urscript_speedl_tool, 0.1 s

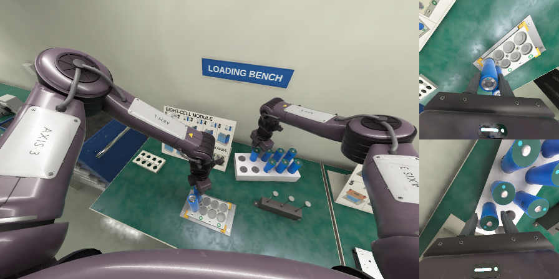R 254 611 449, 0 100 0, 44 0 -90, 52. L -46 596 242, -9 99 -5, 44 0 -90, 39. Base. Camera 738, 0 75 66, 100 0 0

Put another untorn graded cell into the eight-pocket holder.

speedl(in_tool([-0.004, 0.000, 0.000, 0.00, 0.00, 0.00]), a=5) # right
rq_move(134) # right
speedl(in_tool([0.016, -0.001, 0.002, 0.00, 0.00, 0.00]), a=5) # left
rq_move(187) # left
set_base([0.000, 0.000, 0.00])
